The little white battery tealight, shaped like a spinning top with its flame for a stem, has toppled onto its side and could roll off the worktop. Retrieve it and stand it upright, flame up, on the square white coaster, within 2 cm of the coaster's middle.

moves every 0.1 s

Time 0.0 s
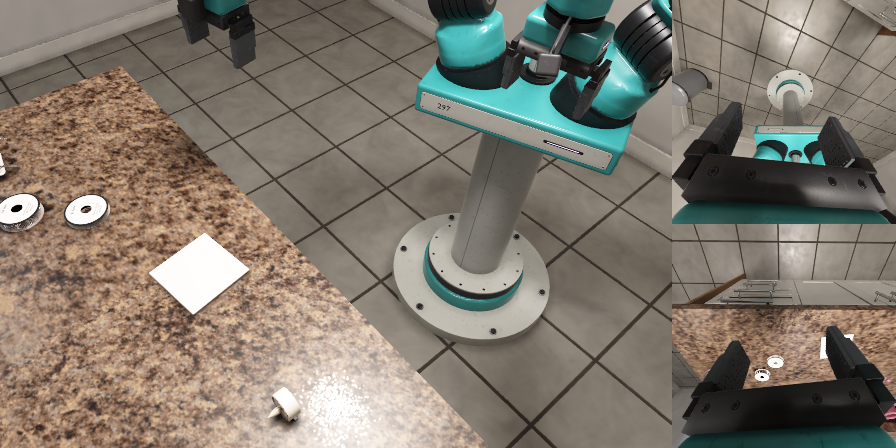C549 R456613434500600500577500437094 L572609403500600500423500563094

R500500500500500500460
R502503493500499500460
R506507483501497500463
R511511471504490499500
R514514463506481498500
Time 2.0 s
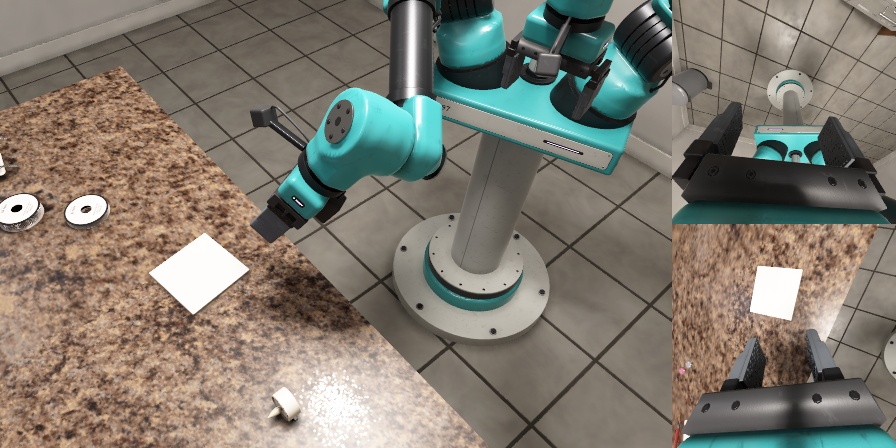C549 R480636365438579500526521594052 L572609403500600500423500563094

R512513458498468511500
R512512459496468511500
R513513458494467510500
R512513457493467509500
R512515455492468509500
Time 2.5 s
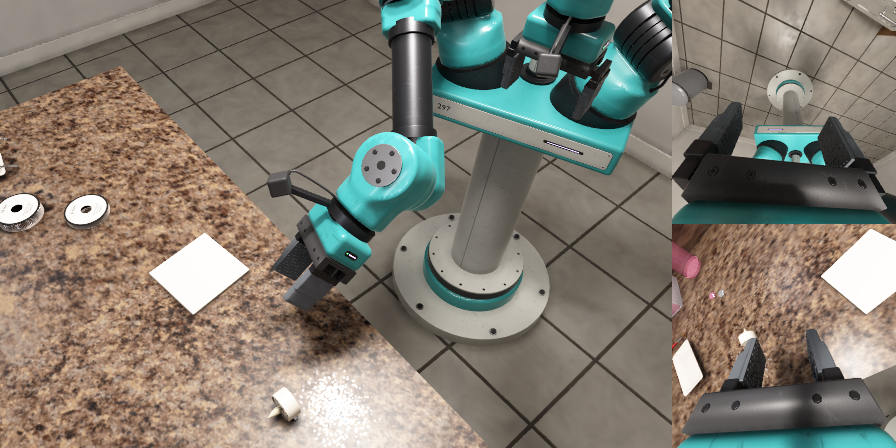C549 R487643341437564455464527589052 L572609403500600500423500563094

R511517454492472506500
R508521453493479504500
R502520460495487502500
R496516472
R494508485
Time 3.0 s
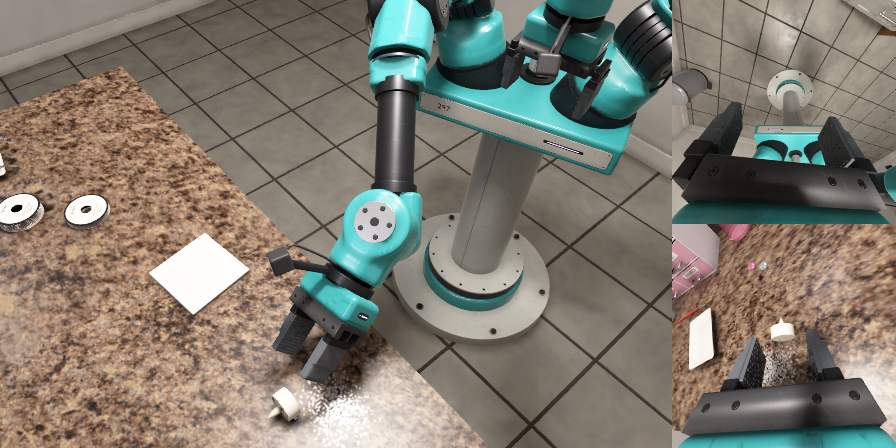C549 R490653321449556435439530574052 L572609403500600500423500563094

hold
R498500499
hold
hold
hold
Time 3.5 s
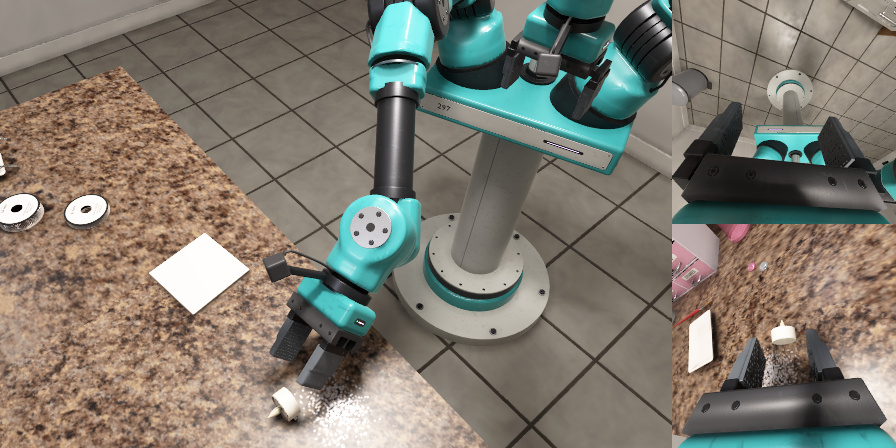C549 R489653321449556435440531574052 L572609403500600500423500563094

R495506492501499499500
R491512483
R490515481501499499500
R490512485500499499497
R493509489
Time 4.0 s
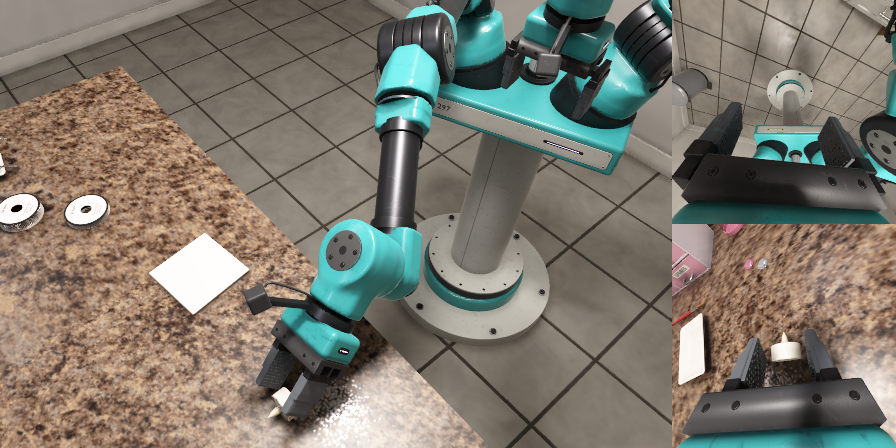C549 R484659313452558434439531573049 L572609403500600500423500563094

R496505493500500500497
R498502496
R499501499500501500497
hold
R501500500500500500497
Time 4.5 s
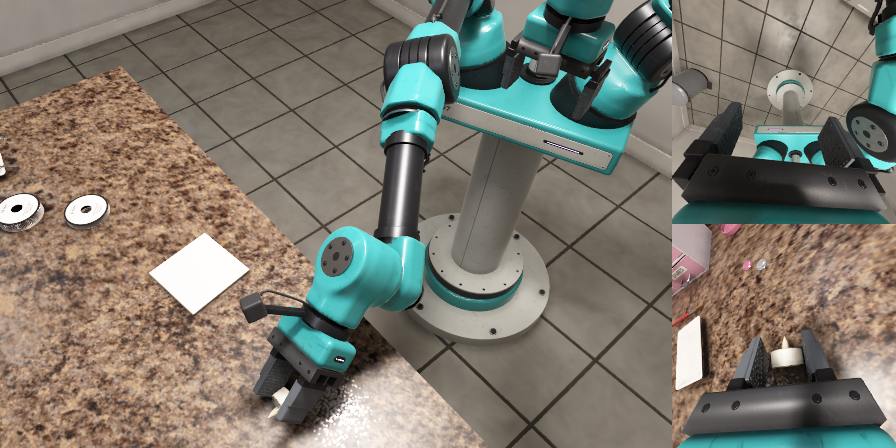C549 R484660312451558435439531573040 L572609403500600500423500563094

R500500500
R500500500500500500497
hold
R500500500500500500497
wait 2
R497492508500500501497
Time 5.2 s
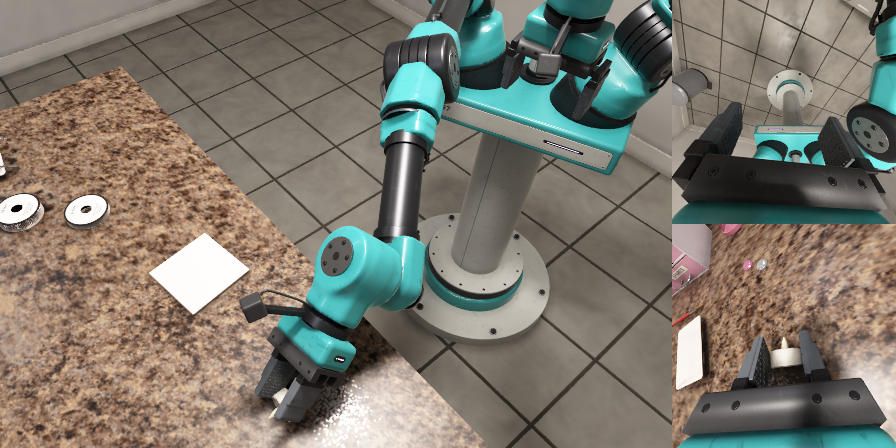C549 R484660312451558435439531573037 L572609403500600500423500563094

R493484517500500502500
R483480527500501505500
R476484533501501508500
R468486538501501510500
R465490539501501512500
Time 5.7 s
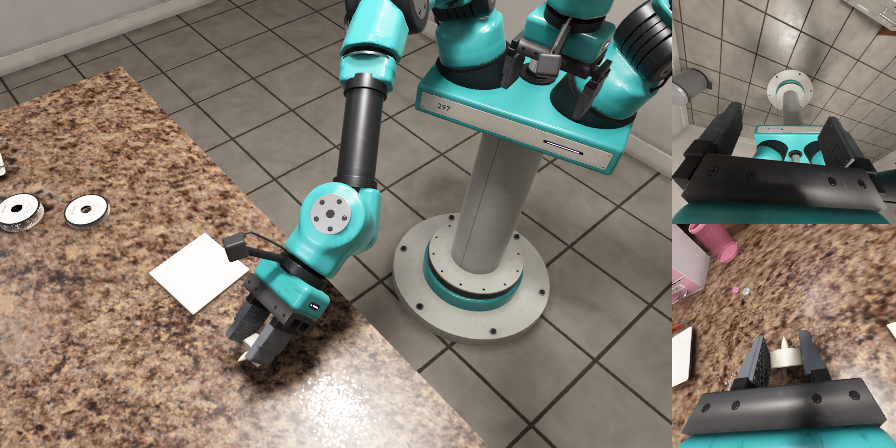C549 R472651329442551436437522575037 L572609403500600500423500563094

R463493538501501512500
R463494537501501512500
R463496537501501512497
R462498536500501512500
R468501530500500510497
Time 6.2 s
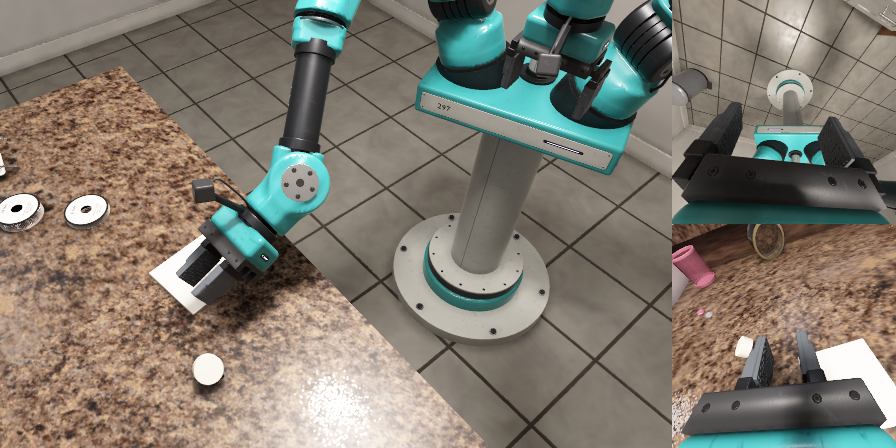C549 R452649349431537438435506576028 L572609403500600500423500563094

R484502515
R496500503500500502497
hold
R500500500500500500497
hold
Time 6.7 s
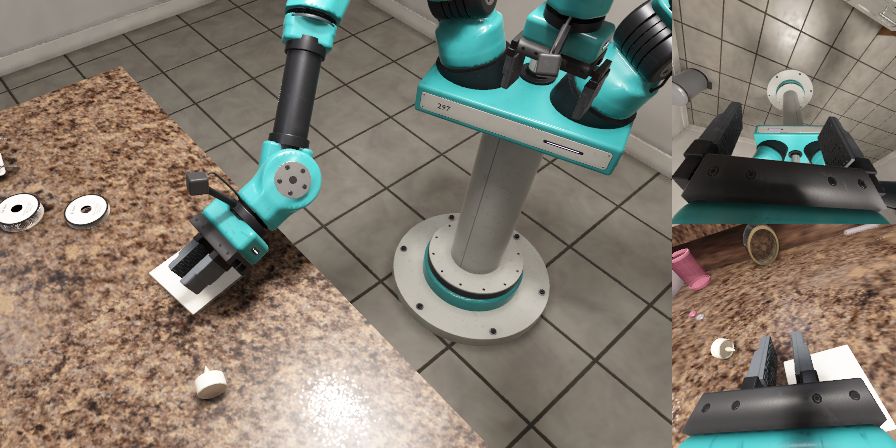C549 R449649351430535438435504576022 L572609403500600500423500563094

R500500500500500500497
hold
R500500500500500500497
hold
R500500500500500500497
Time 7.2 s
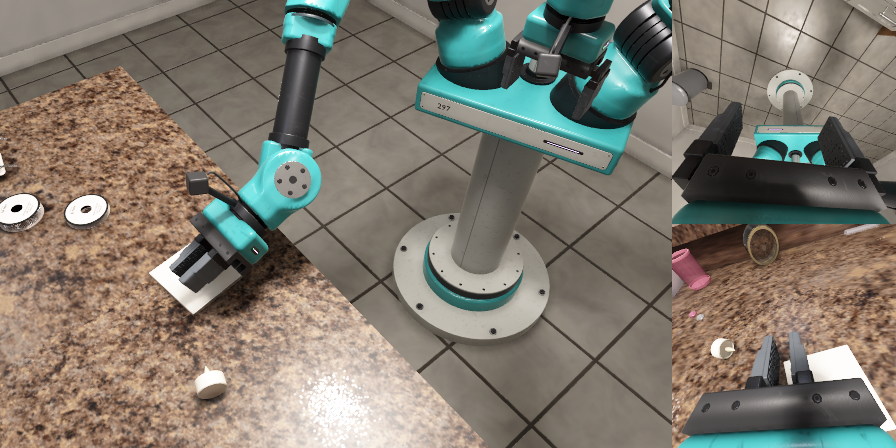C549 R449649351430535438435504576013 L572609403500600500423500563094

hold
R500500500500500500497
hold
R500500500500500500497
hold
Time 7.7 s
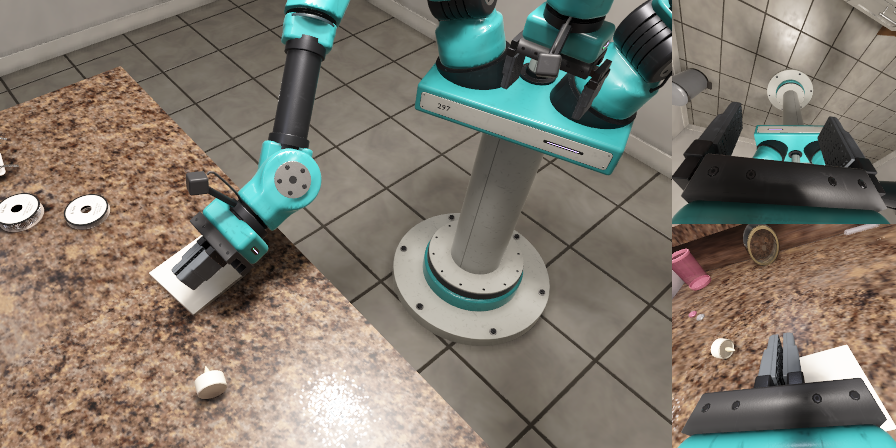C549 R449649351430535438435504576004 L572609403500600500423500563094

R501500499500500500540
R504501493502500498540
R508503486505499496540
R511504482507495494537
R513503481508491493500
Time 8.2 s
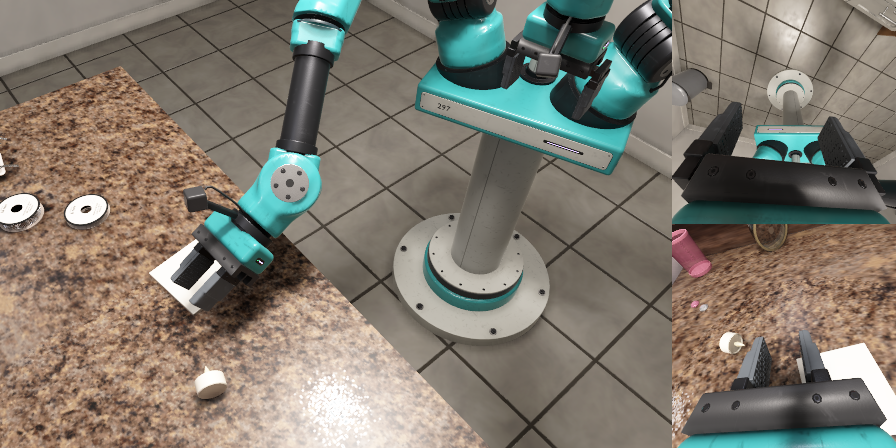C549 R453650345436544437431503572041 L572609403500600500423500563094

R514503480508489493500
R514503481508488493500
R514503480508487495500
R515503479506486497500
R512503480503487498500
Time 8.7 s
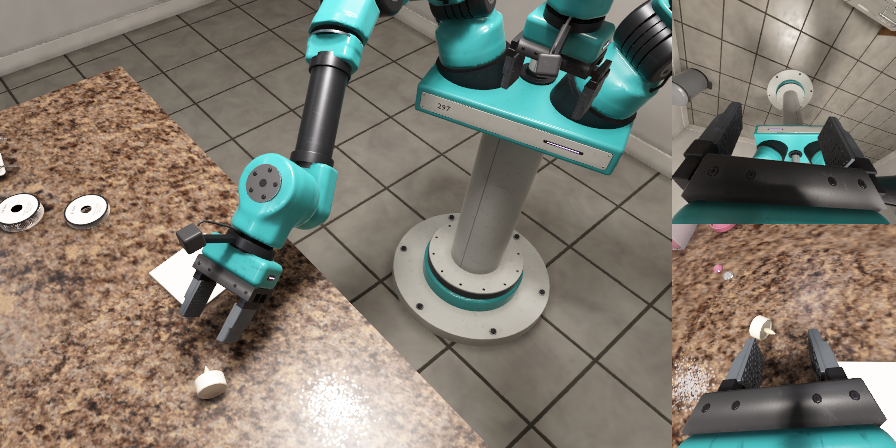C549 R461652333457558431416502554056 L572609403500600500423500563094

R509501482501489500500
R507502484501491501500
R506502484501492501500
R503503483500494501500
R501504486500496501500
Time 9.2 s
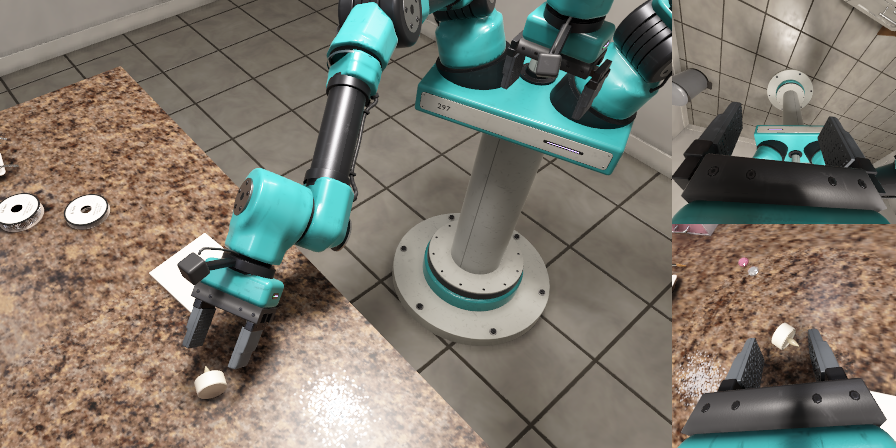C549 R464654324467558426409500541056 L572609403500600500423500563094

R501502493
R500500498500499500500
R499500500
hold
hold
hold
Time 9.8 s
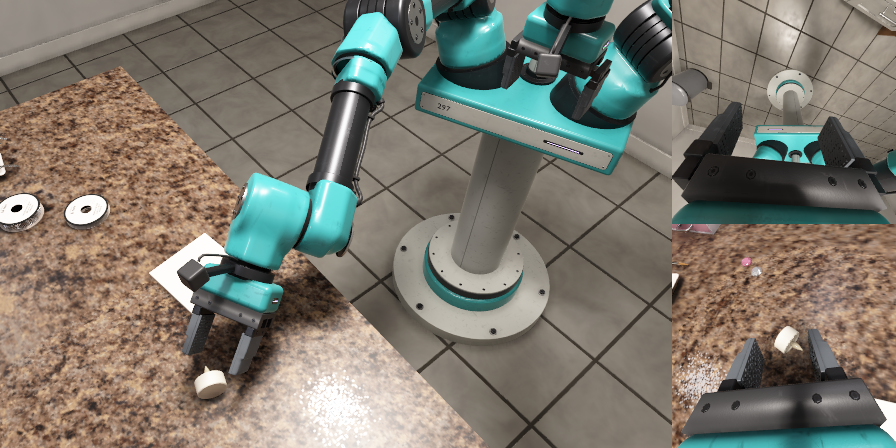C549 R464654323468558425408500539056 L572609403500600500423500563094

R496507493497500501500
R494515486494500503500
R494519485493500503500
R495514487493500503497
R496510490495500502500
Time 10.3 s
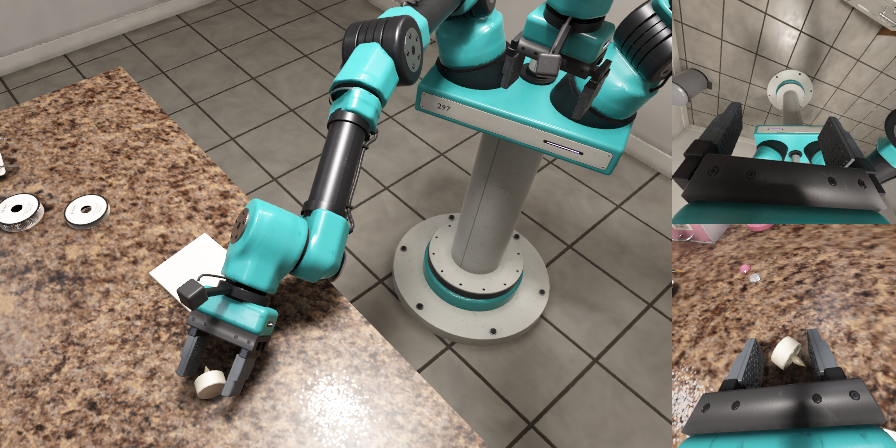C549 R461660318466550420408500539053 L572609403500600500423500563094

R497507494497500502497
R498503497498500501500
R499501499499500500497
hold
R500500500500500500497
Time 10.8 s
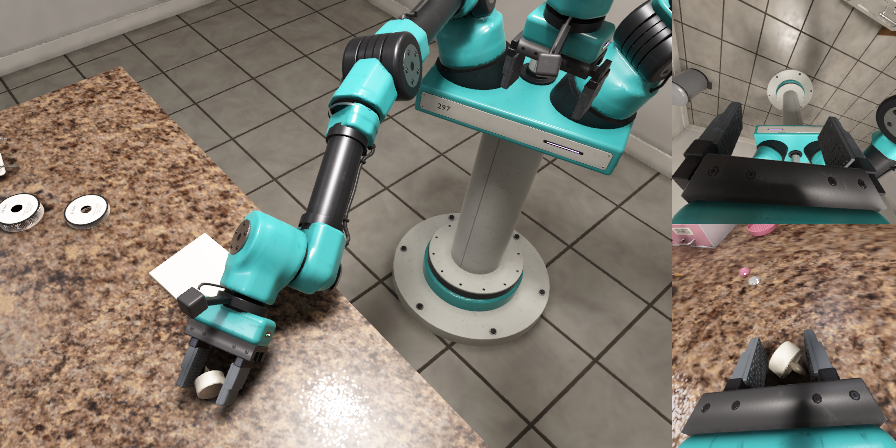C549 R461662316465547419408500539047 L572609403500600500423500563094

hold
R500500500500500500497
hold
R500500500500500500497
hold
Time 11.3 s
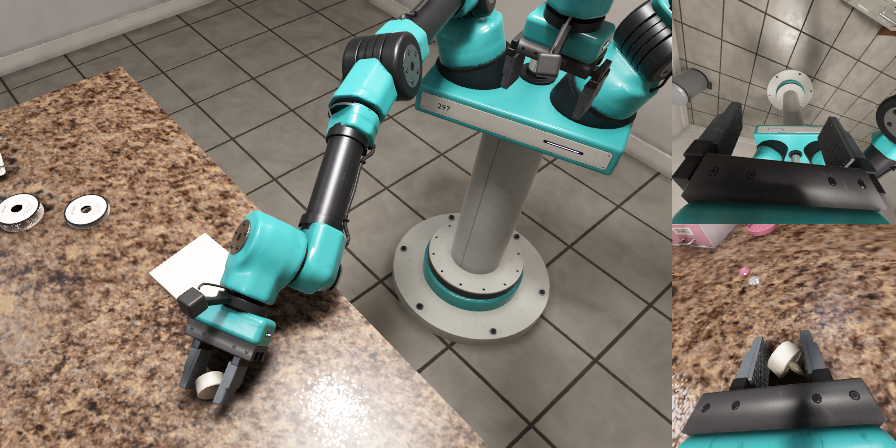C549 R461662316465547419408500539039 L572609403500600500423500563094

R500500500500500500497
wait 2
R501494501500501500500
R503488503
R504485505500501500500
R504488506500502500500
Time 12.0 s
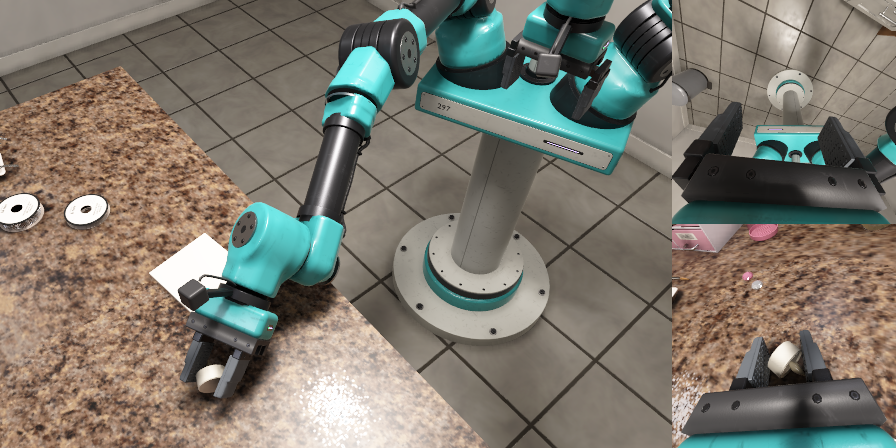C549 R461658317464548420409500541039 L572609403500600500423500563094

R505490507500506500500
R506492508500509500500
R506492509499510500500
R506492511499513500500
R508493513500516500500
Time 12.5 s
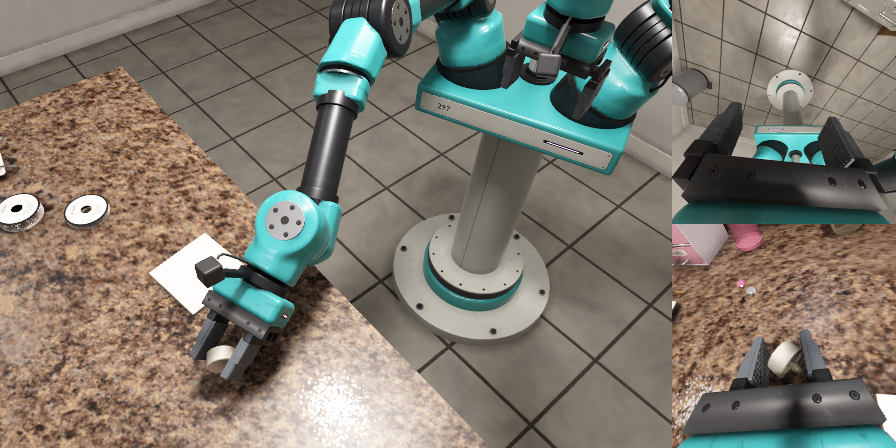C549 R464653322451547427417500556039 L572609403500600500423500563094

R511494515500518500500
R511497516500519500500
R510499517501519500500
R512501516501519500500
R511502516500519500500
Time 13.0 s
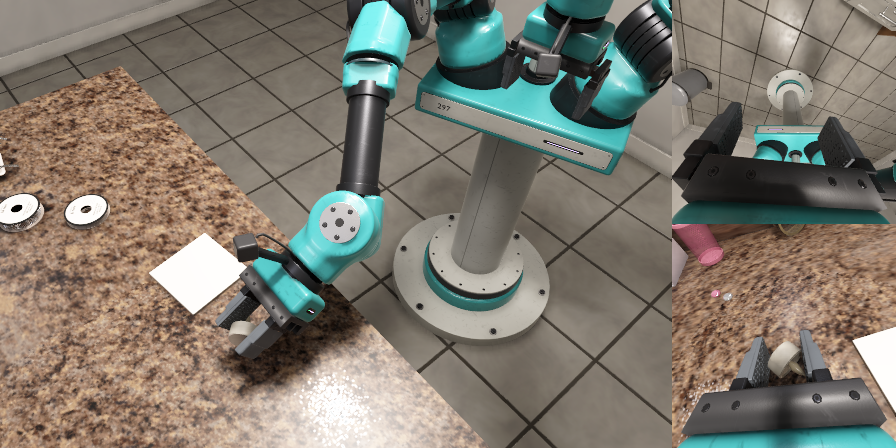C549 R470651330429547448441500581039 L572609403500600500423500563094

R512505516500520500500
R511507517501520500500
R512508516501519500500
R511510515500516500500
R512515515500513500500
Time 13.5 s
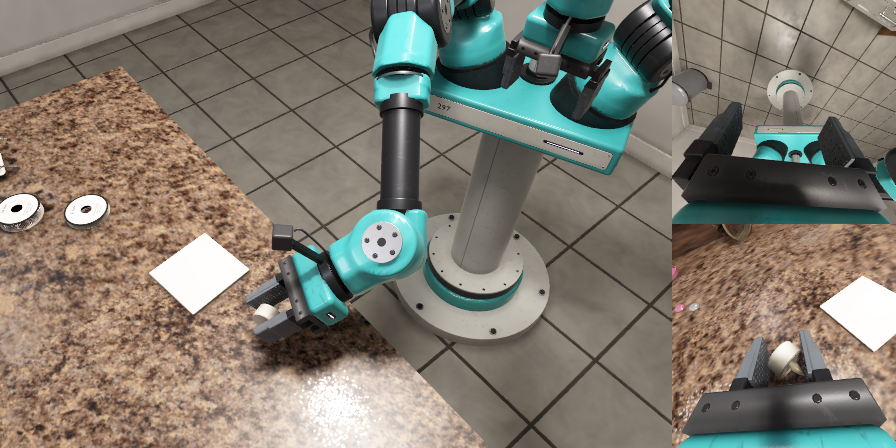C549 R476654339415546474471500596039 L572609403500600500423500563094

R509517512501508499500
R506515506
R503512503
R501508501
hold
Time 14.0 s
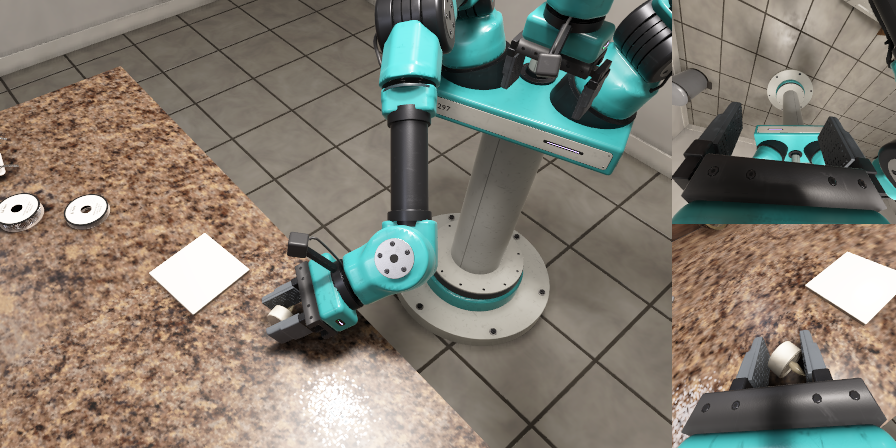C549 R479661343414547481478500598039 L572609403500600500423500563094

hold
hold
R500501500
R500501500500500500518
R500501500
hold
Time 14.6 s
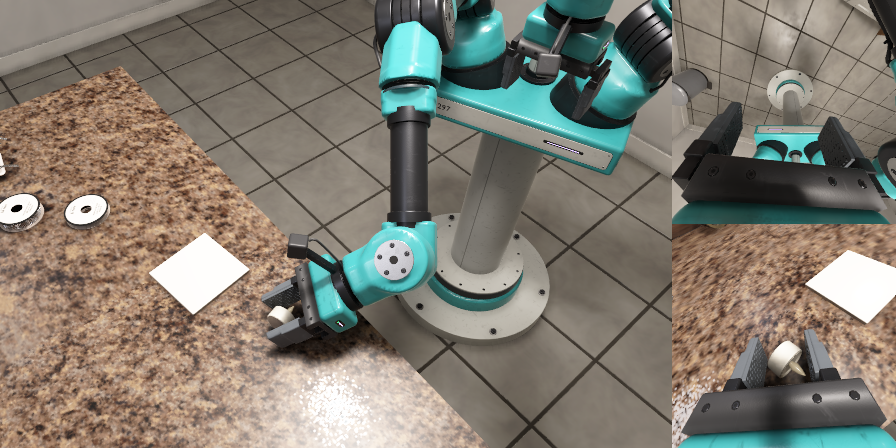C549 R479662343414547481478500598053 L572609403500600500423500563094

hold
R501499500
R507492503500499500500
R512485505500497501500
R511486505499490501500
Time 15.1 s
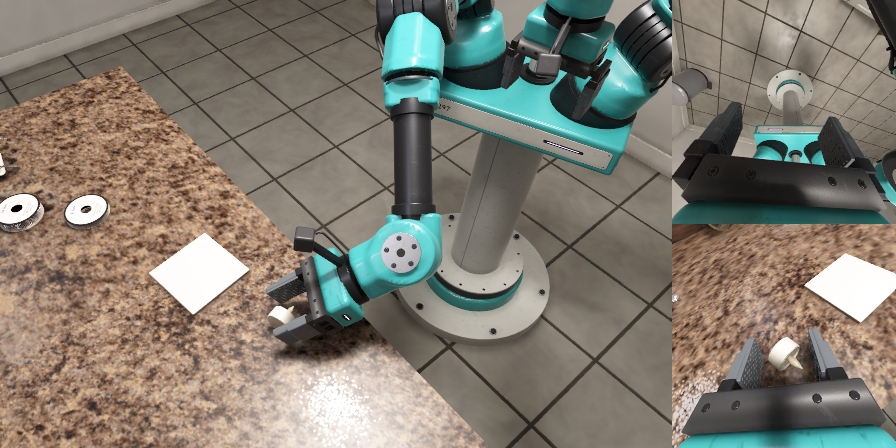C549 R482658344414547479476500597057 L572609403500600500423500563094

R507493504499484501500
R504495504500482501500
R504497504500481501500
R502498505499481501500
R502500505499481501500
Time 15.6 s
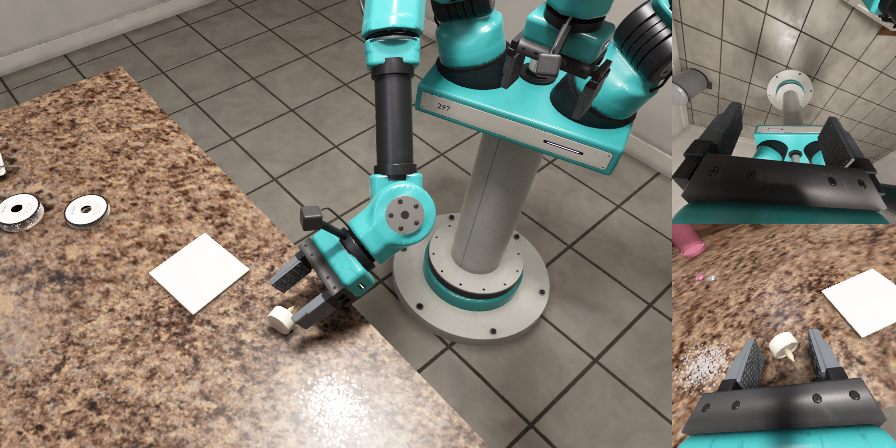C549 R485656346424544452446500584057 L572609403500600500423500563094

R502500505499481501500
R502500506499481501497
R502500506499481501500
R502500506499481501500
R502498506499485501500
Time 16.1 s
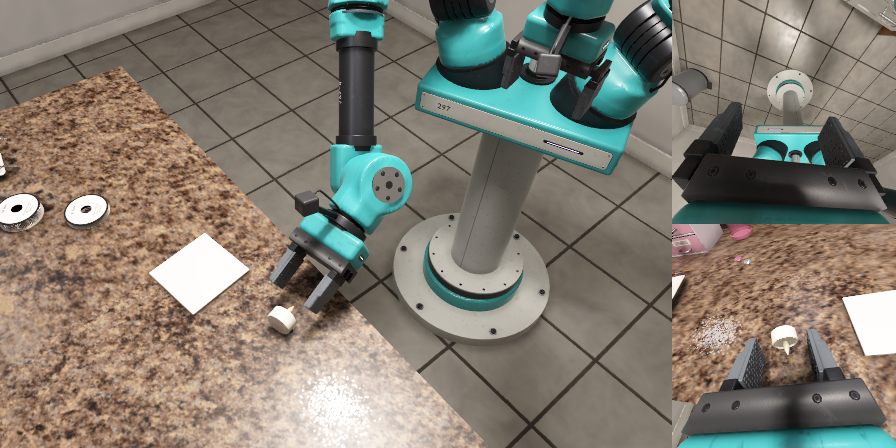C549 R487655349445541428421499561054 L572609403500600500423500563094

R502498506499490500500
R502499503499495500500
R500500501500498500500
hold
R499500500
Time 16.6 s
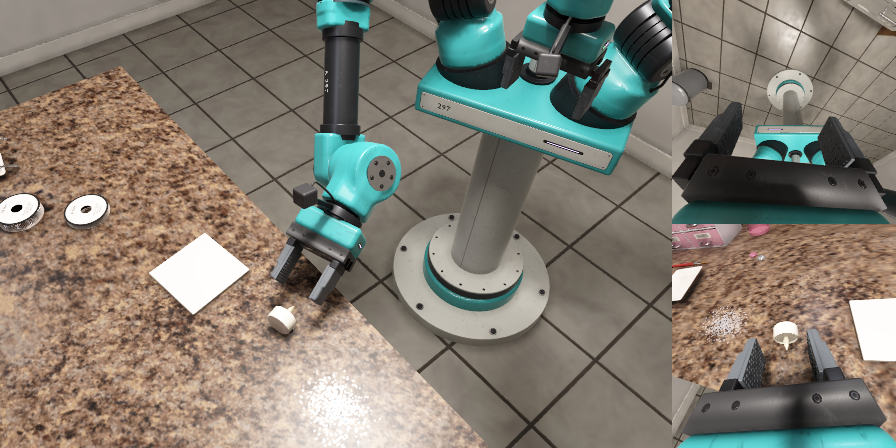C549 R487655351452540422415499553054 L572609403500600500423500563094

hold
hold
hold
R495504491
R490508482500501499500
R488510481
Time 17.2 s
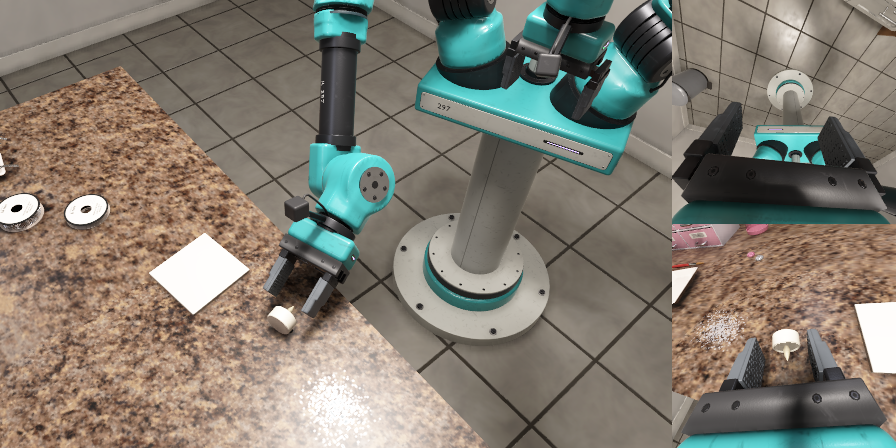C549 R485657346451541423415500553054 L572609403500600500423500563094

R490508484500501500497
R492506488
R496504492499500500497
hold
R499500499500500500497
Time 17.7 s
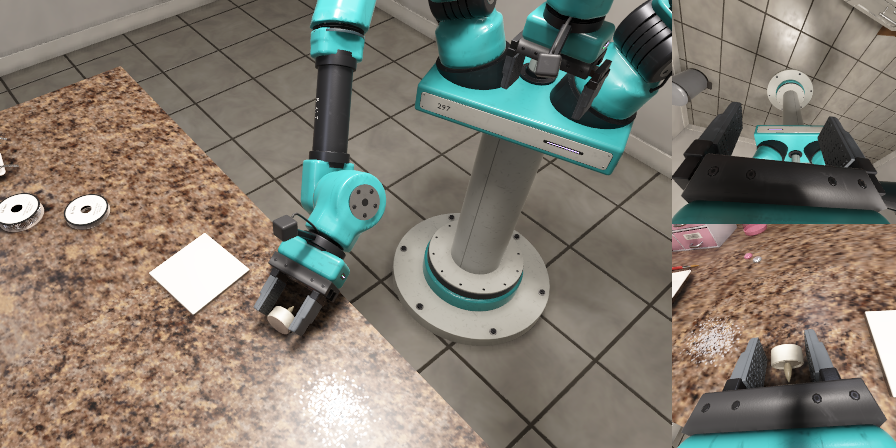C549 R482659341451540423416500554045 L572609403500600500423500563094

hold
R500500500500500500497
hold
R500501500500500500497
hold
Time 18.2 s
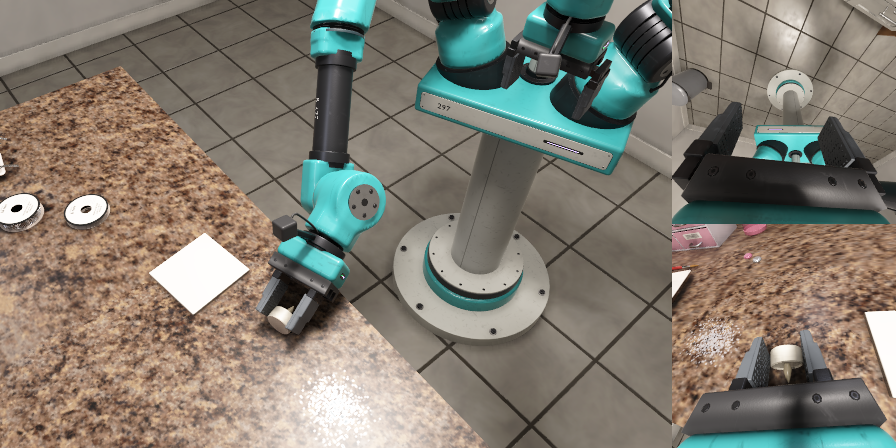C549 R481660341451541423416500554039 L572609403500600500423500563094

R500500500500500500497
hold
R500500500500500500497
hold
R500500500500500500497
R500498502
R500491507
R498484513502500499500
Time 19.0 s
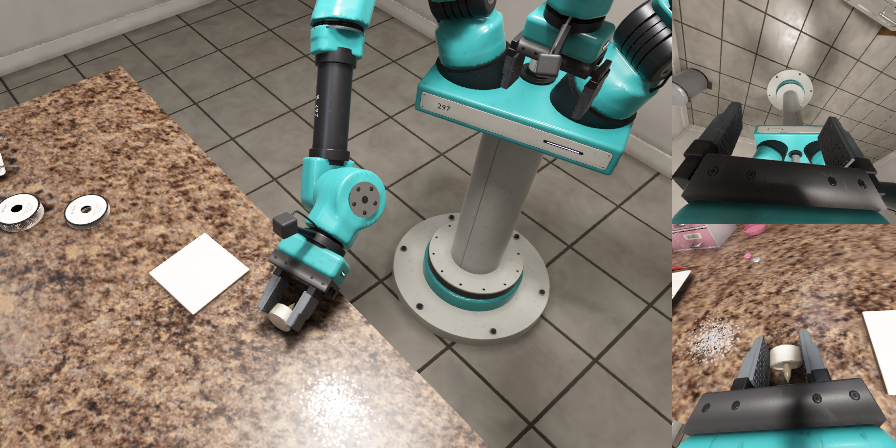C549 R482658342451541423416500554037 L572609403500600500423500563094

R491482518506501495500
R485486520511501492500
R484491518513502491500
R485494515512502491500
R486496513510502492500
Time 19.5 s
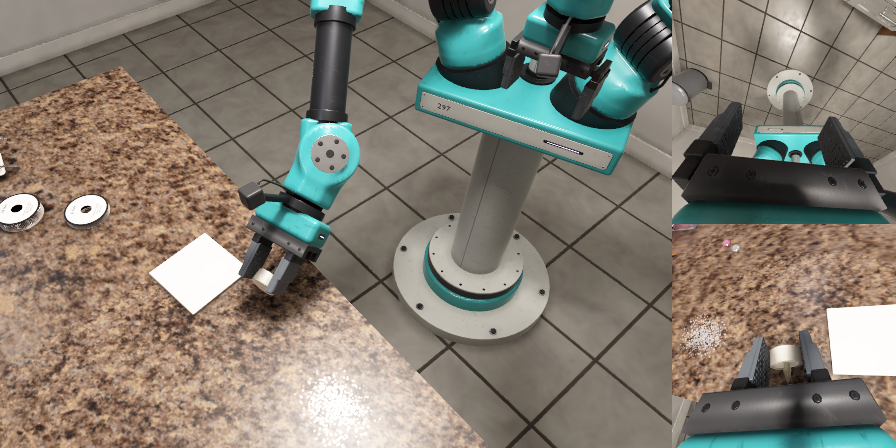C549 R474651352456560433417502556037 L572609403500600500423500563094

R487498511509501493500
R487498510509502494500
R486498511509502494500
R487500511510502494500
R487501510510502494500
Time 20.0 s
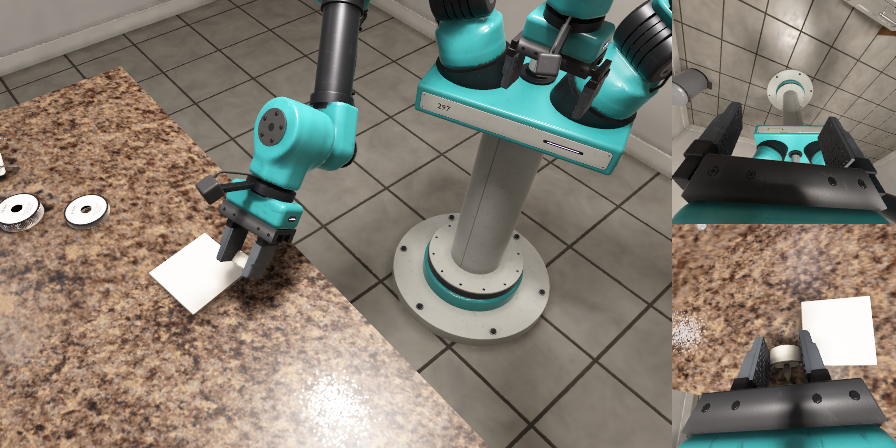C549 R467650358463575445419502559037 L572609403500600500423500563094

R486502511510502494500
R482502513512503492500
R480503514514503491500
R479505515515502490500
R479507515513502491500
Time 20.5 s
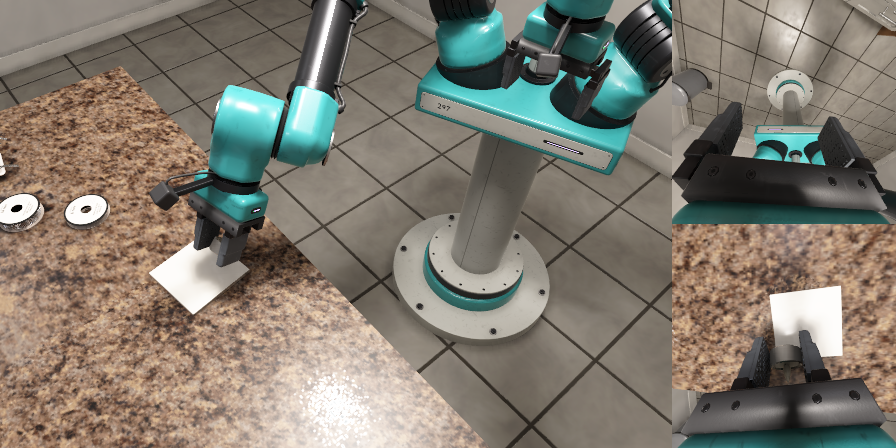C549 R457652365474590465422501562037 L572609403500600500423500563094

R482511511509502494500
R486512506505501498500
R492507503
hold
hold
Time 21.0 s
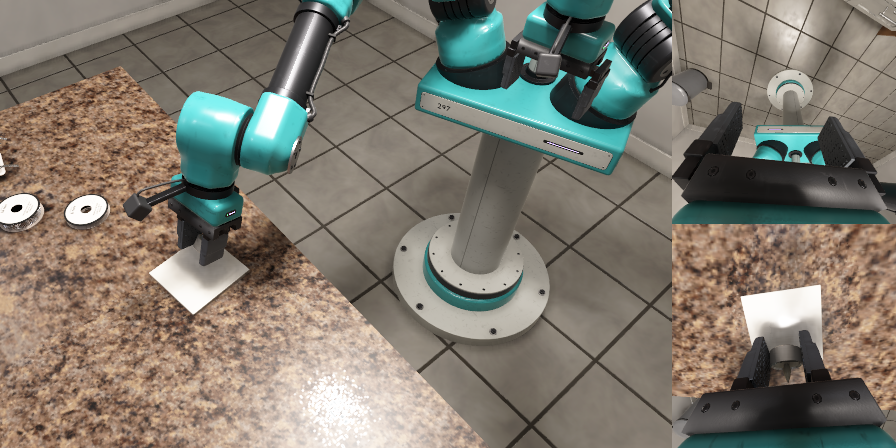C549 R451656368478594474422499563037 L572609403500600500423500563094

hold
hold
R500503500500500500496
R500507500500500500509
R500509500
R500508499
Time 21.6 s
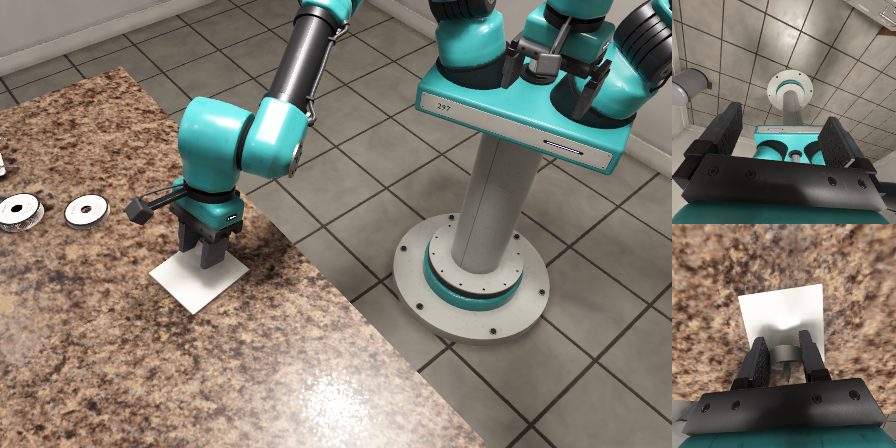C549 R451658368478594474423499563037 L572609403500600500423500563094

R498508498
R497507496
R496505495
R496504494
R495505494499500500500
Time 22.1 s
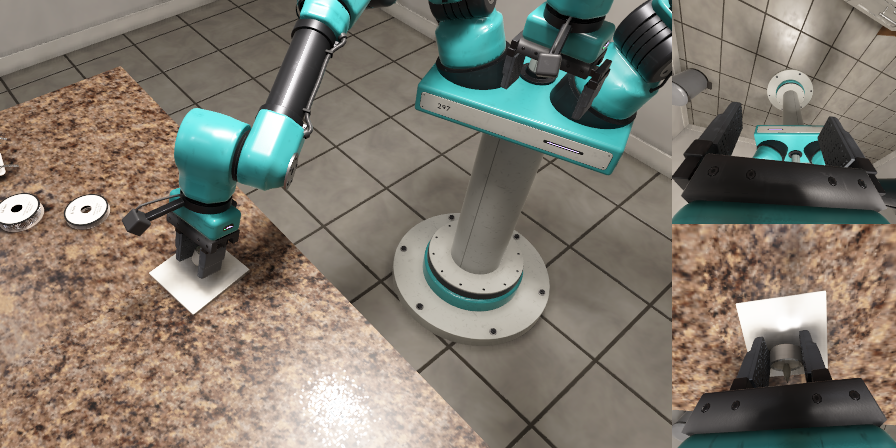C549 R450661366478594474423499563038 L572609403500600500423500563094

R495505494
R495505495
R496505496500500500500
R497504497
R498502498
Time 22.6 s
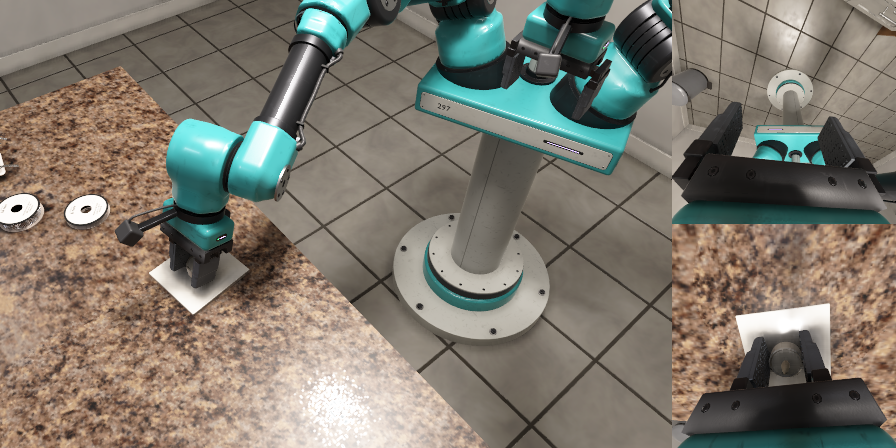C549 R447663364478594473423500563038 L572609403500600500423500563094

hold
hold
R500502500500500500510
R500502500500500500509
hold
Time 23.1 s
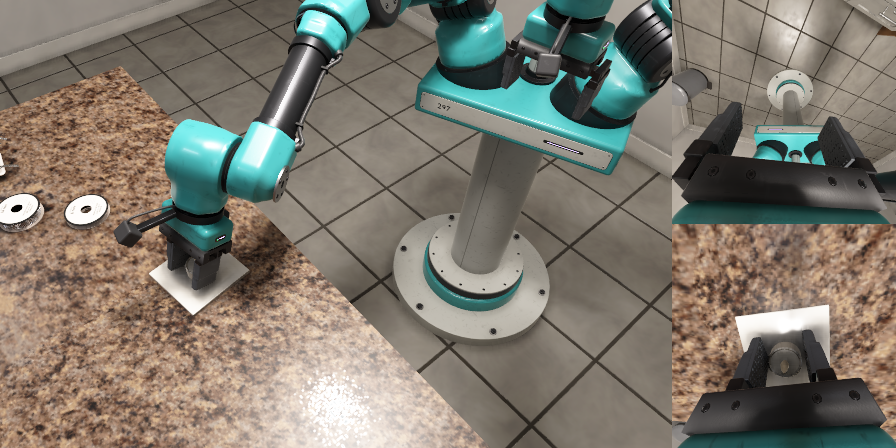C549 R447663363478594473422500563046 L572609403500600500423500563094

hold
R501500500
R503493504
R507483509501500499540
R511473516504500497540
R516469522507500494540
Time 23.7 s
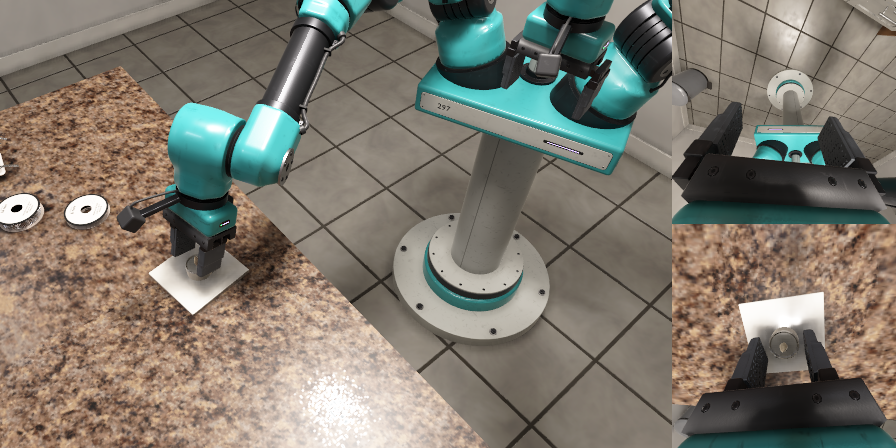C549 R450657367480595476423500563046 L572609403500600500423500563094

R519468526510500492540
R518473526511500491540
R514478521509500492540
R510484514506500495536
R506492507
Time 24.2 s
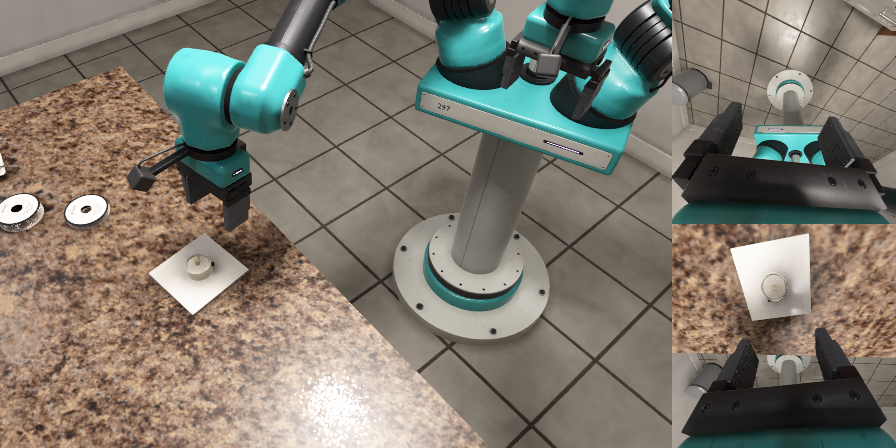C549 R458644379493599491423500563076 L572609403500600500423500563094

hold
hold
hold
hold
hold
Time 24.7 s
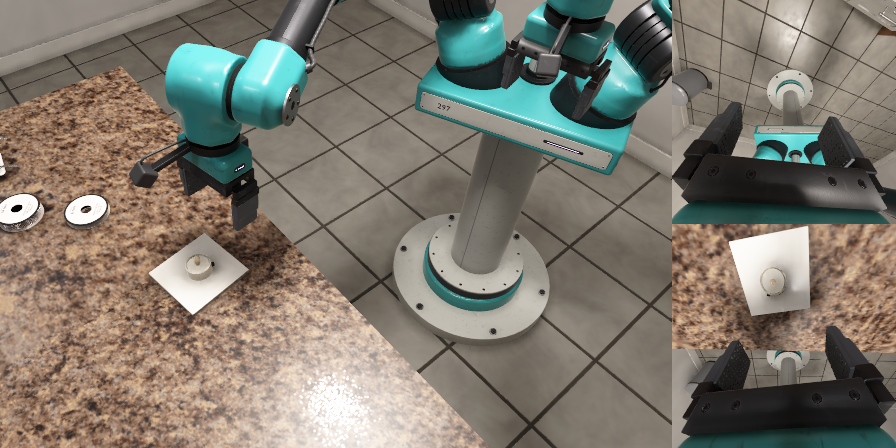C549 R459643380493599492423500563094 L572609403500600500423500563094

hold
hold
hold
hold
hold
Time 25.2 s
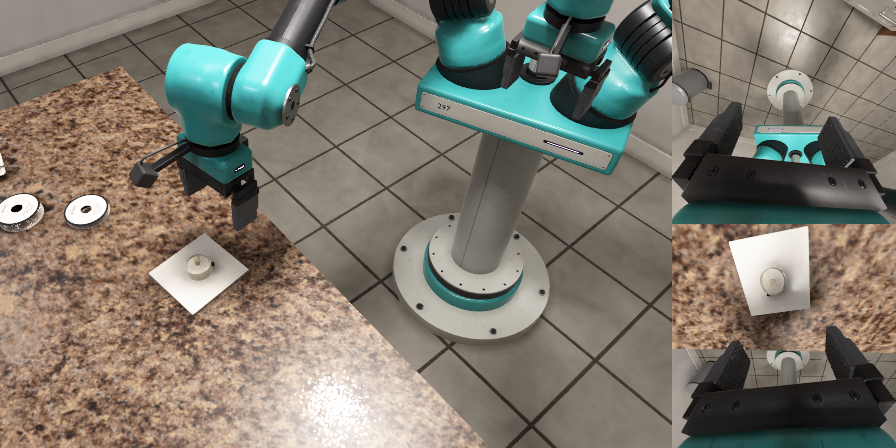C549 R459643380493599492423500563094 L572609403500600500423500563094

done
